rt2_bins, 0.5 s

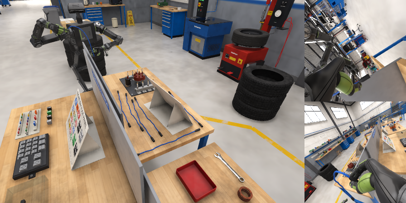R 389 -350 1324, 29 85 -44, 95 -32 2, 9, tips 16 33 125, 24 57 125, 6 58 126, -10 43 56, -22 42 51. L 438 -138 1028, 67 -73 -12, 74 67 2, 30, tips 15 -25 124, 23 -69 125, 6 -69 125, -10 -40 67, -22 -39 59. Base. Camera 2088 -1108 1708, -52 62 -59, 77 64 0

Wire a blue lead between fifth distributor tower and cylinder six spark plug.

0 128 128 128 128 128 128 255 128 128 128 128 128 128 128 128 128 128 128 128 128 128 128 143 110 126 128 128 128 176 128 128 128 128 128 128 128 128 128 128 128 128 128 128 128 128 128 128
